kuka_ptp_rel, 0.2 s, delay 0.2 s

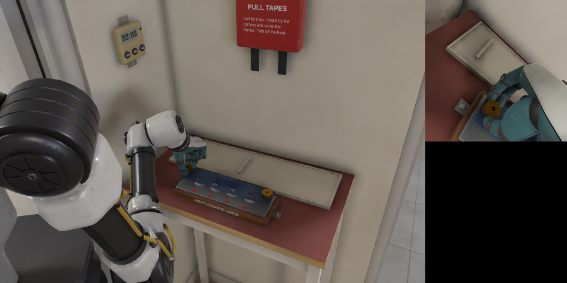R joints 9 7 103 -10 -79 29, 479 -314 931, 0 1 -100, 88 -48 0, 19, tips 15 30 124, 24 64 125, 6 64 125, -10 40 61, -21 40 55. Torso joints 452. Base. Camera -312 -335 1525, 84 -6 -54, -11 -99 -6

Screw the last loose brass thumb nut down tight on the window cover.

PTP_REL {A1 5.35, A2 -2.50, A3 -8.80, A4 -8.76, A5 -8.34, A6 19.36}
GRIP(4.5)
SET_ring({ring_x 0.1, ring_y 0.9, ring_z -1.6})
SET_little({little_x -0.4, little_y 1.2, little_z -1.1})
